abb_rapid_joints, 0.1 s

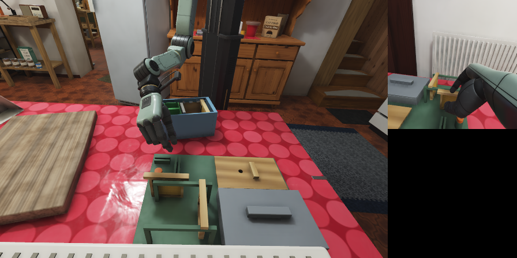R joints -42 12 82 41 -48 -13, 437 523 171, -24 51 -83, 66 71 25, 14, tips 19 32 149, 21 79 150, 8 52 89, -14 49 80. Torso joints 764. Base. Camera 600 904 539, -43 -67 -60, -86 50 5
MoveAbsJ [-41.9,11.9,82.2,40.6,-47.9,-13.2], vmax, fine, tool0;
g_MoveTo 14.3;
Set_thumb [19.3,32.4,148.7];
Set_index [20.6,79.3,149.8];
Set_middle [8.4,52.2,89.4];
Set_ring [-13.8,48.7,79.5];
Set_torso [764.2];
Set_base [0.0,0.0,0.0];

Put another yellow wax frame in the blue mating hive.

MoveAbsJ [-40.2,19.3,70.2,50.7,-48.0,-30.0], vmax, fine, tool0;
g_MoveTo 14.6;
Set_thumb [19.2,32.5,148.7];
Set_index [20.5,78.9,149.7];
Set_middle [8.3,52.1,89.4];
Set_ring [-13.8,48.7,79.6];
